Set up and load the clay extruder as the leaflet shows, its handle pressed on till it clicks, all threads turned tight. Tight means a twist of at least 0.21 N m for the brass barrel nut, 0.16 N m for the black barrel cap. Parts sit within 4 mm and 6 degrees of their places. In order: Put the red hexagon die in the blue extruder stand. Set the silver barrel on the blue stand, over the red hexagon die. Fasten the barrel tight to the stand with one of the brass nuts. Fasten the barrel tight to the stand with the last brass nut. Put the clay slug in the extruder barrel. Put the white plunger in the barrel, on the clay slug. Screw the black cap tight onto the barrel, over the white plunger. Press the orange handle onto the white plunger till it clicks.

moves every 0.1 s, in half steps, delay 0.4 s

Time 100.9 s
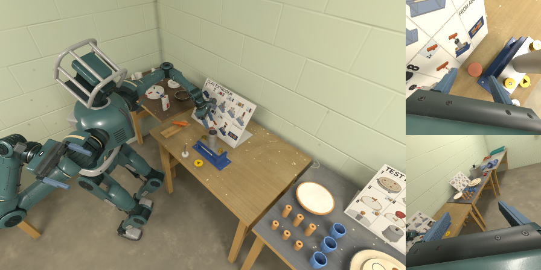C544 R407644356593530480473520406110e328694344 L516726508540591484464499407072e447670574

L513540492e518506486
L512534494e514504488
L509526494e513504490
L507514498e506504495
L503504500e502502497
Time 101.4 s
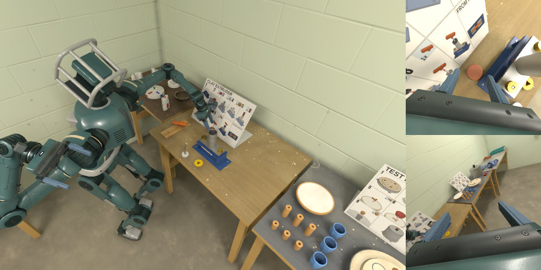C544 R407644356593530480473520406110e328694344 L518731506539591485464500407056e449671573

hold
hold
hold
hold
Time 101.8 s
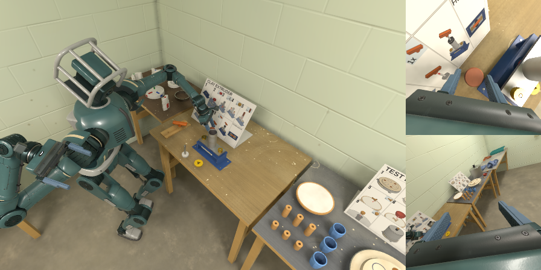C544 R407644356593530480473520406110e328694345 L520736505539591485464500407056e452672571

L500500500500500500483
hold
hold
hold
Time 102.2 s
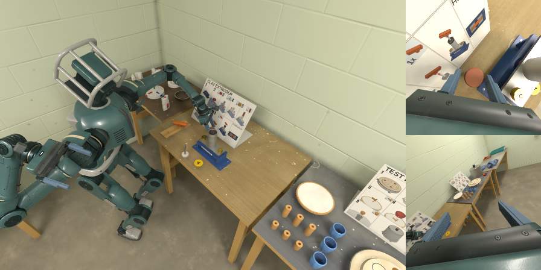C544 R407644356593530480473520406110e328693344 L520737505539591485464500407056e452672571

hold
L500500500500500500497
L500500500500500500497
L500500500500500500497
L500500500500500500497
L499490502500500500497
L496472502
L488448499
L475426497
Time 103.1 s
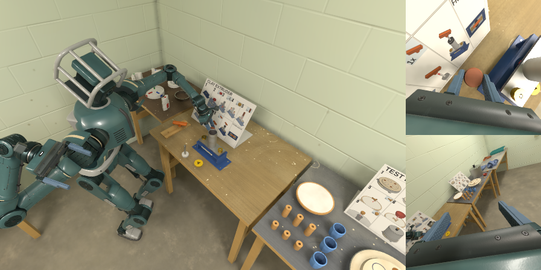C544 R407644356593530480473520406110e328694344 L520737505539591485464500407041e452672571

L466408489
L461394476e494466501
L464388458e507454488
L467386443
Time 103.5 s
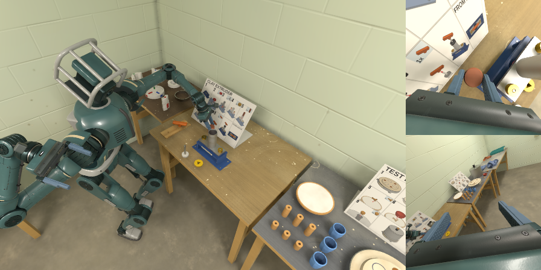C544 R407644356593530480473520406110e328694344 L518730505539591485464500407041e450671572

L474392434
L483394425
L493410422
L500430426
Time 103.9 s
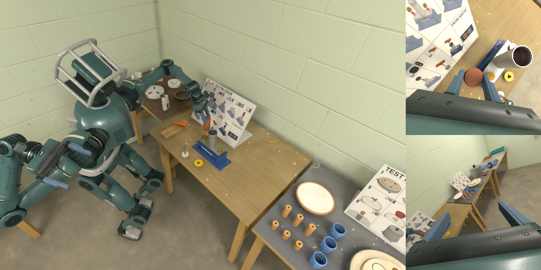C544 R407644356593530480473520406110e328694344 L511708499539591485464500407041e449664572

L510458440
L518484459
L519500477
hold
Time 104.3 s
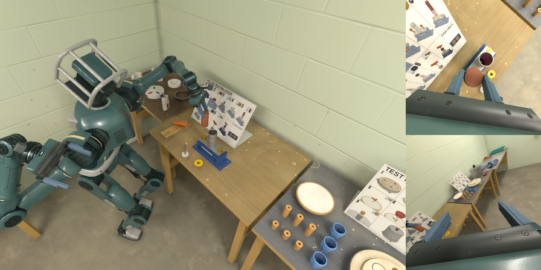C544 R407644356593530480473520406110e328693344 L508688484539591486464501407041e457654562

hold
hold
L500498500
L509502494
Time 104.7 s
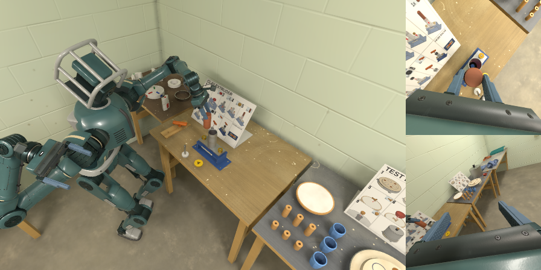C544 R407644356593530480473520406110e328693344 L511685477539591486464500407041e462650553

L522506484
L532510477
L536512475e517496470
L530518480
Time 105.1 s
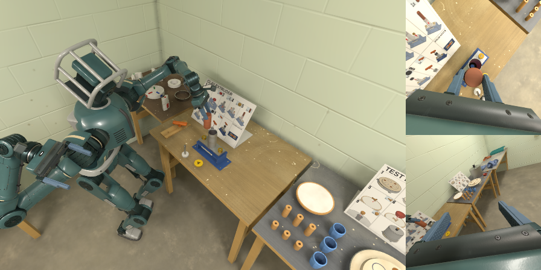C544 R407644356593530480473520406110e328693344 L512685477539591485464500407041e462650553

L514522491
L502532497
L499542502
L500554500
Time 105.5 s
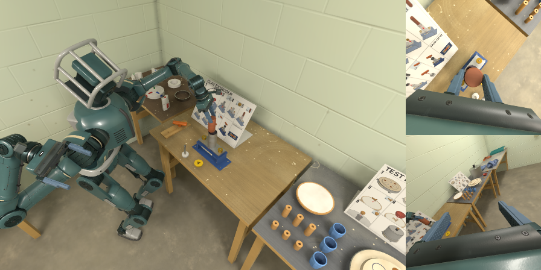C544 R407644356593530480473520406110e328693344 L518687472539591485464500407041e465650548

L500558500
L500556500
L499546502
L500530500
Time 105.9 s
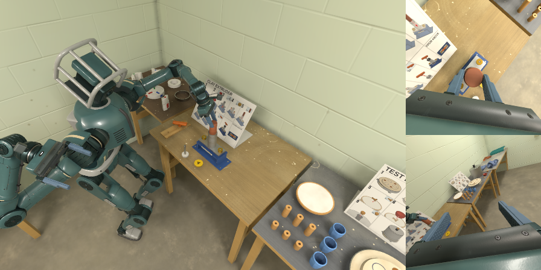C544 R407644356593530480473520406110e328694344 L519695471539591485464500407041e466653548

hold
L500500500
hold
hold
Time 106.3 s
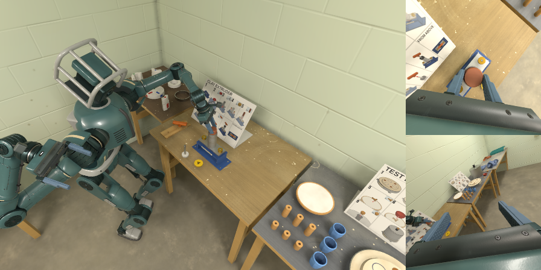C544 R407644356593530480473520406110e328694344 L519706471539591485464500407041e467658549

hold
L500500500500500500515
hold
hold
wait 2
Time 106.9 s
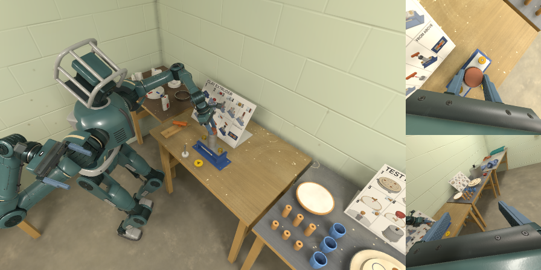C544 R407644356593530480473520406110e328694344 L519707471539591485464500407041e467658549

hold
L490482503
L478468506502504501500
L456470509503514502500
L433490510505528504485e478490533
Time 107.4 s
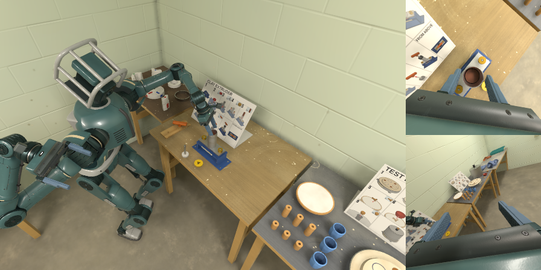C544 R407644356593530480473520406110e328694344 L519707471539591485464500407056e468658549

L410518510505546506500
L393546510507562508500
L388568507505574506500
L392578505504576505500
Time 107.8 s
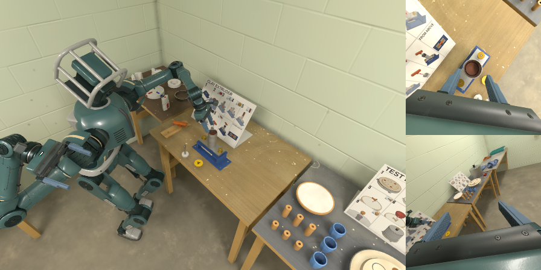C544 R407644356593530480473520406110e328694344 L515703472538591485460501408056e466657551

L409578502502566504500
L430572500500550503500
L456558495499532502500
L475544494499518502500e499512504
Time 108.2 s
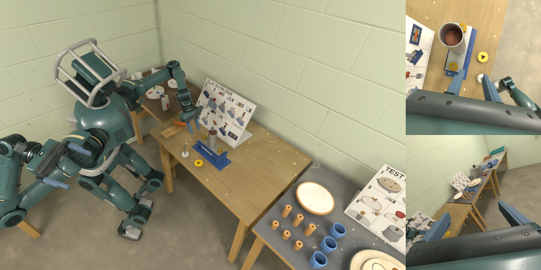C544 R407644356593530480473520406110e328694344 L491712474524594474422502437041e460661561

L491522496499508502500
hold
L500500500
L500500500
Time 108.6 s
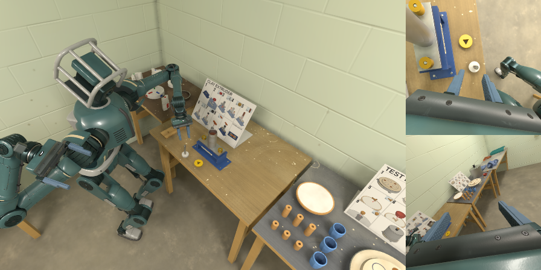C544 R407644356593530480473520406110e328694344 L478726474513594468406501465041e457668566

L501504498500500500484
L503518492
L502536487
L505548484
L506550485
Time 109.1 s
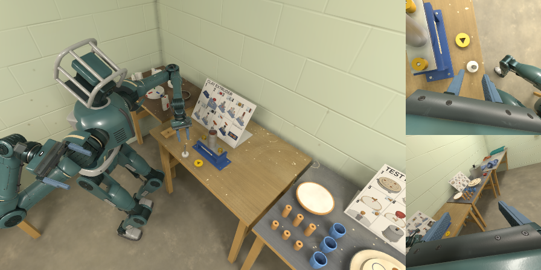C544 R407644356593530480473520406110e328694344 L477728474511594467406500467041e457669566

L506544485
L504536488
L503520492
hold
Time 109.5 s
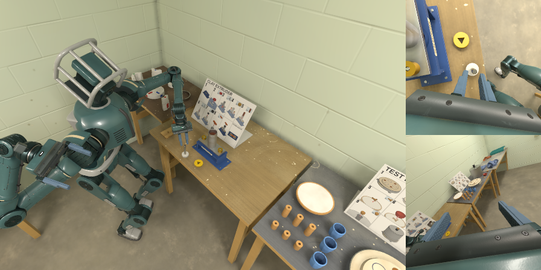C544 R407644356593530480473520406110e328694344 L478735471511594467406500467025e459671563

L500500500
hold
L500500500500500500475
hold
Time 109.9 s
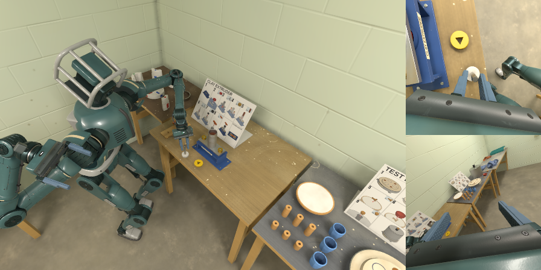C544 R407644356593530480473520406110e328694344 L479741469511594467406500467025e462675560

hold
hold
hold
hold
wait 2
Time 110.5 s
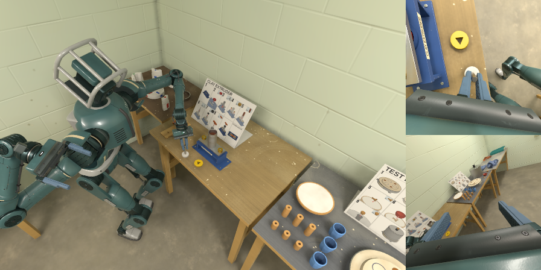C544 R407644356593530480473520406110e328694344 L479741469511594467406500467012e462675560

L500482500
L500460500500498500500
L503434500500490500500e497466500
L507418500502482501500e498456499
L514400501503472502500e500450493
L523388502503462502500e501446488
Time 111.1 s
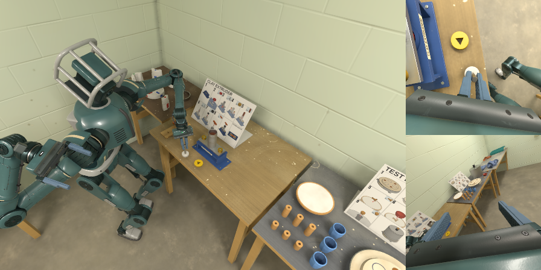C544 R407644356593530480473520406110e328694344 L479739469511594467406500467011e462674560

L538386503502454501500e502444484
L549388504502450501500
L566396504500448500500
L581406505500448500500
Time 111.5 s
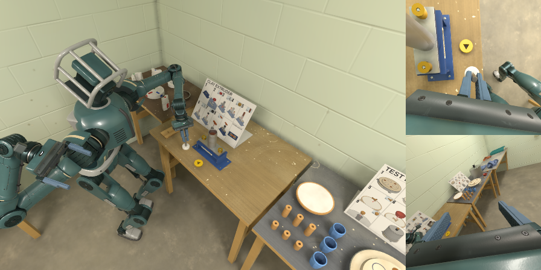C544 R407644356593530480473520406110e328693344 L481721469515594471412500453011e461666560

L592424506500450497500
L600440507498456496500
L595466506498466496500
L584488505498474496500e514490468
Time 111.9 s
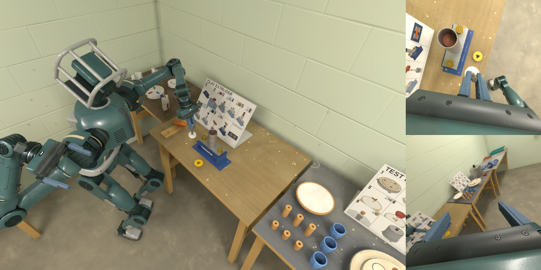C544 R407644356593530480473520406110e328694344 L493699470524595479434500425011e462655556

L558510503500484497500
L536516502500492497500
L516514502
L504506501500498500500
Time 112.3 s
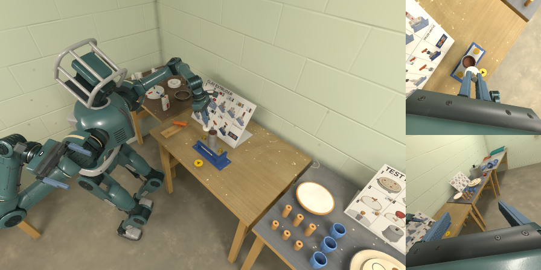C544 R407644356593530480473520406110e328694344 L512688471531594486459500409011e465650548

hold
L498500499500500500500
L500502500
L500514500
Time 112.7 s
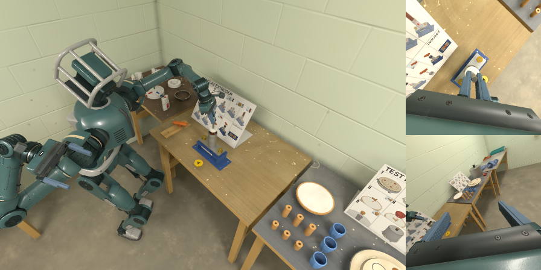C544 R407644356593530480473520406110e328694344 L519691472533594487464500407011e467650545

L498526499
L500530497501500498500
L500528497
L498524499
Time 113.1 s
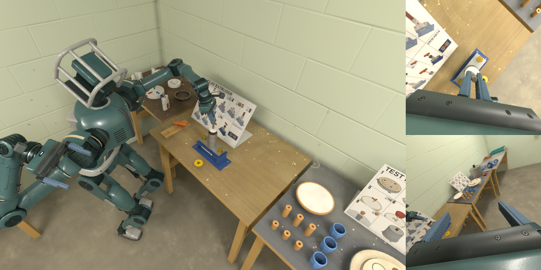C544 R407644356593530480473520406110e328694344 L519691472533594487465500406011e467650545

L499522502
L500514500
hold
hold
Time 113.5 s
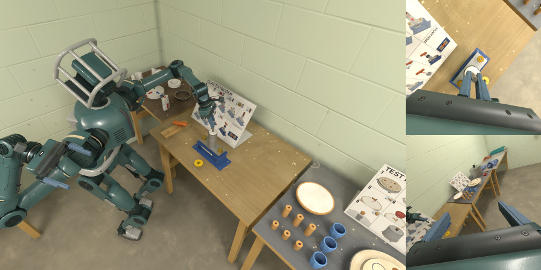C544 R407644356593530480473520406110e328694344 L519697471533594488465501406011e468652545

L500504500500500500525
hold
hold
hold
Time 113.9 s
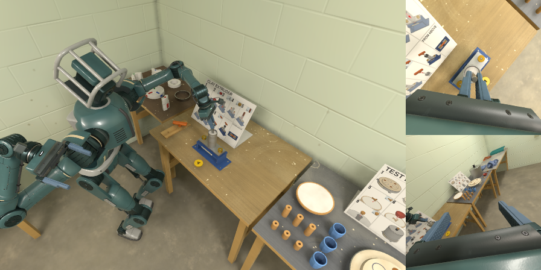C544 R406644356593530480473520406110e328694344 L519699471533593488465501406012e468654546

hold
hold
hold
hold
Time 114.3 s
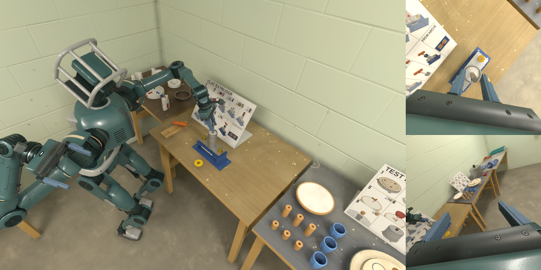C544 R407644356593530480473520406110e328694344 L519700471533594488465501406036e468654546

L493480502
L484462505
L465450507
L446450509500498500500
L422446517500494500500e471470529
L404444528500492500500e463470540
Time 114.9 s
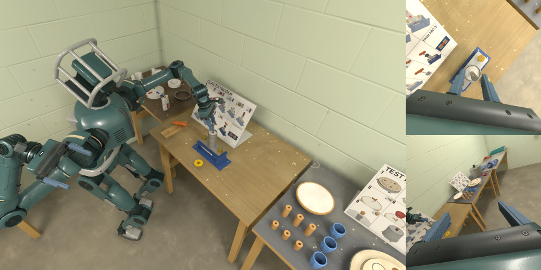C544 R407644356593530480473520406110e328694344 L518697472533593488465501406037e468653546

L401452553502492501500e453480557
L410464578502492501500e444496573
L432482604500490500500e431518586
L452496621500488500500
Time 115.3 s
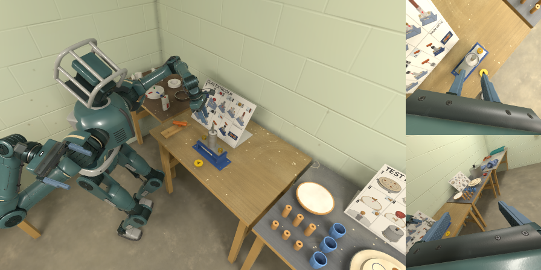C544 R407644356593530480473520406110e328694344 L505686474534593489467501406037e464649550

L469510632500488500500
L481516633502488501500
L490522634502486501500
L495524634500486500540
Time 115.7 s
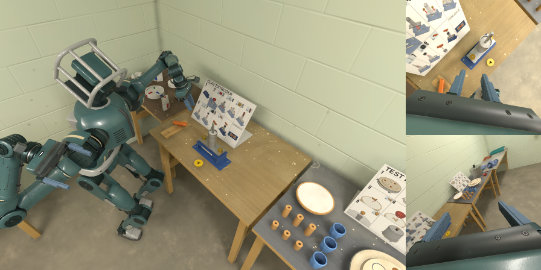C544 R407644356593530480473520406110e328694344 L489680492536593491474501404037e452647564

L500528634501484498540
L503530634501484498540
L507532632501484498540
L508534633501486498534e423556513
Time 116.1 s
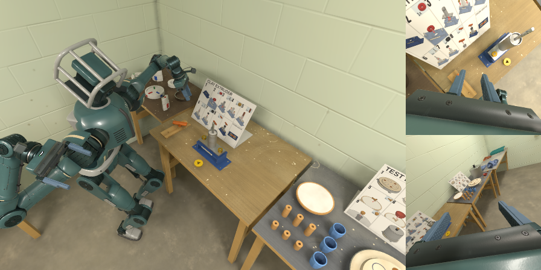C544 R407644356593530480473520406110e328694344 L485683519537593494482501402037e434661581

L511536630502486497500
L515538628501484496500
L517542628501484496500
L521544626501484496500e466520499
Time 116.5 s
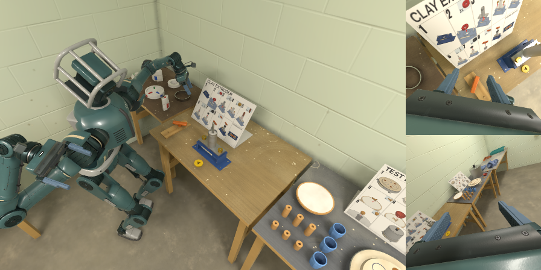C544 R407644356593530480473520406110e328694344 L485689546538592498493501400069e415674588

L528550623502486497500e481514498
L535554618502486497500e493506500
L543562609501486496500e507496500
L552572598501486496500e522490501
